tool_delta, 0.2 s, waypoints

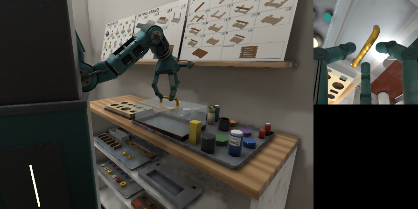R 45 147 699, 5 100 6, -70 8 -71, 40, tips 0 -28 152, 25 14 152, -24 14 152. Camera 287, 0 25 97, 100 1 0

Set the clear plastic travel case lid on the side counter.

R499500514500500500485t500504500i497498500m503498500
